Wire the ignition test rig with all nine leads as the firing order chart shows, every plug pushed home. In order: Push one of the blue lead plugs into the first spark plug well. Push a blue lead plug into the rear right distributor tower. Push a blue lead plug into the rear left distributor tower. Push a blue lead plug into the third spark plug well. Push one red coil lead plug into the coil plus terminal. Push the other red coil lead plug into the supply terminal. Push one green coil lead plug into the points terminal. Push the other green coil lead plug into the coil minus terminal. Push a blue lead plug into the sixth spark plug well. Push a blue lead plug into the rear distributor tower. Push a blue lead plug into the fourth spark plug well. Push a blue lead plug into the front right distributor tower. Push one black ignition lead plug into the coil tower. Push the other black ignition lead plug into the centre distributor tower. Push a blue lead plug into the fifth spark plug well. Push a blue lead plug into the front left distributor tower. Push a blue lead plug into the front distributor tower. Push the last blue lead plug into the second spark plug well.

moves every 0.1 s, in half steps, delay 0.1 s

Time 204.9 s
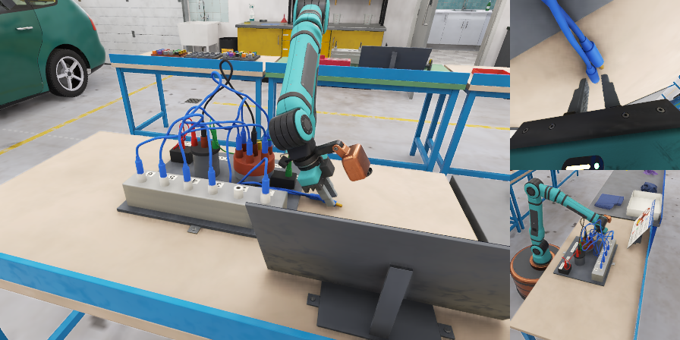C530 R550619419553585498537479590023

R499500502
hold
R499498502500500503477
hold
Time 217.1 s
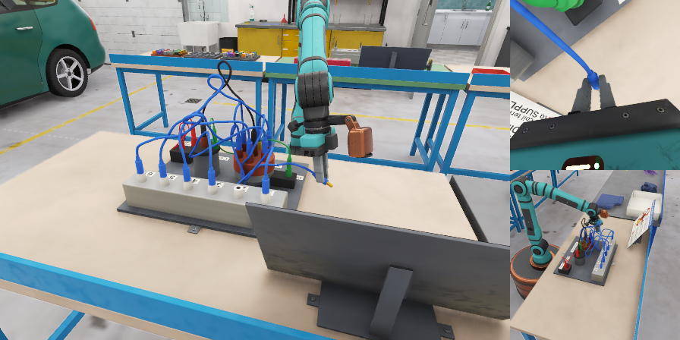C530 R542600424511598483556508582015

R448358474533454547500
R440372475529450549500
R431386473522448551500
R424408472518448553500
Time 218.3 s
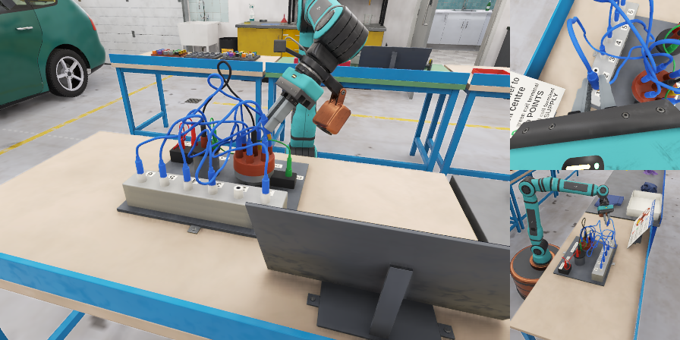C530 R502562406436573477467500594015

R441610476486466528500
R465606486491478516500
R482582493
R493548499499494502500
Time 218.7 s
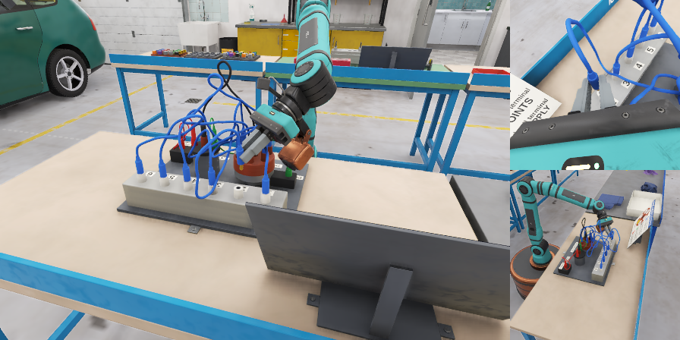C530 R489579401430557457447500585015

R499520502
hold
hold
hold
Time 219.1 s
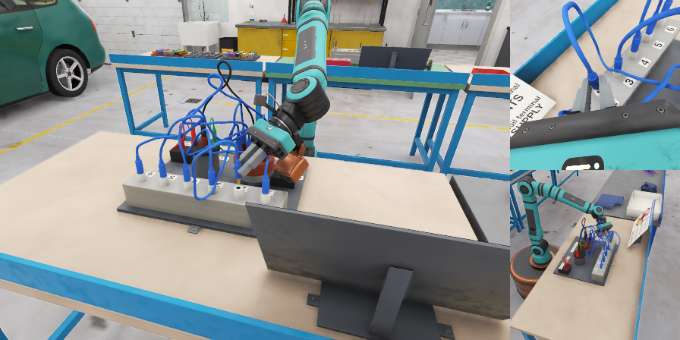C530 R488585401431557455445500584015

hold
R499502502493502505500
R499508502489502509500
R499512502
R500516503
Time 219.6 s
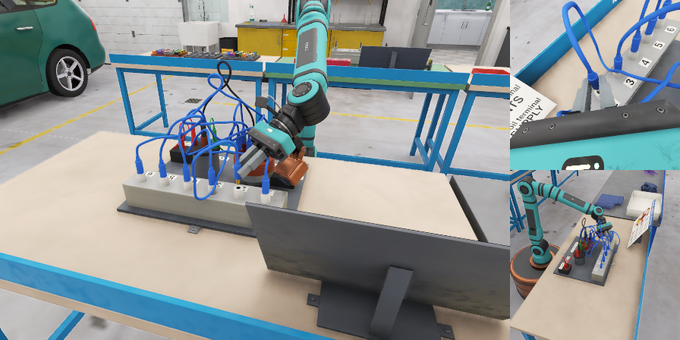C530 R488587401429552453446502584015

R500518503
R500520503
hold
R499506502
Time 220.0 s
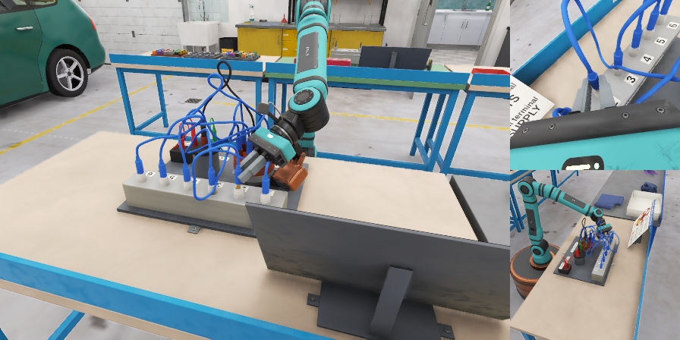C530 R488590401428551453446502584015

R499504502500500500500
hold
hold
hold
R499516502501500498500
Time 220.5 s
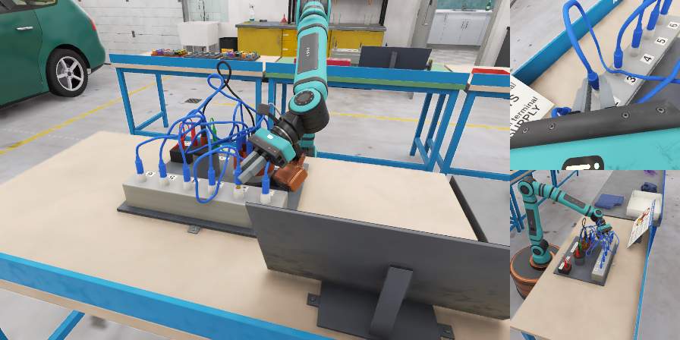C530 R488590401428551452446502584015

R497528500503500497500
R497540500504500495500
R497542500505500494500
R497540500
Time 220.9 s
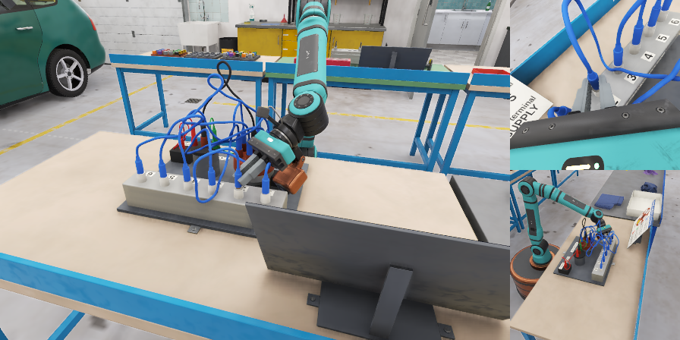C530 R488592401428551452446502584015

R498538499505500494500
R498518499503500497500
R500506500501500498500
R500498500
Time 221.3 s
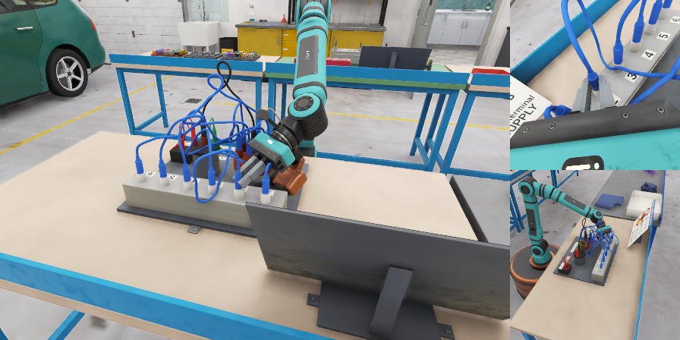C530 R488593401429551452445502584015

R500494500500500500500
hold
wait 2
R500492500499500502510
R500492500499500502508
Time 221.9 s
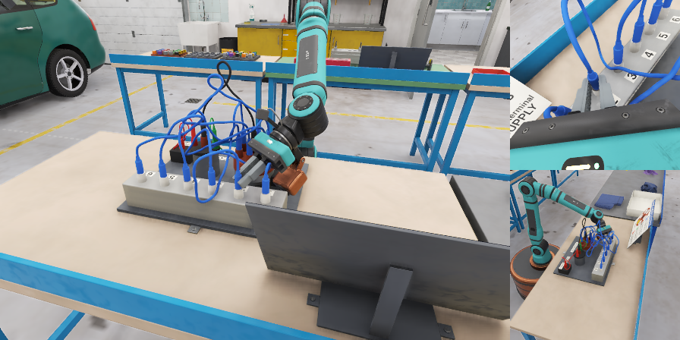C530 R488593401429552453446502584015

hold
R500498503
R506492508
R518482516
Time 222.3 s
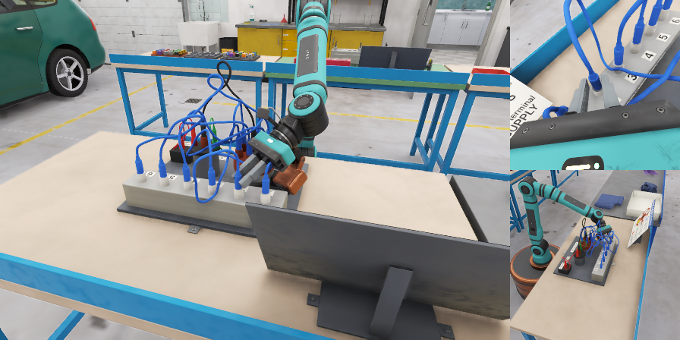C530 R488592401429552453446502584022

R537464527
R558448537501500498500
R577436548503500497500
R592428553505502494500
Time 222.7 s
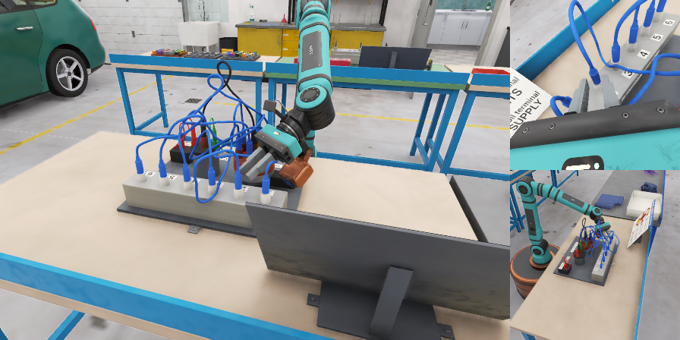C530 R494588404429552453446502584023

R601424558507502492500
R606422557508504491500
R605424559509502489528
R601428555509502489500
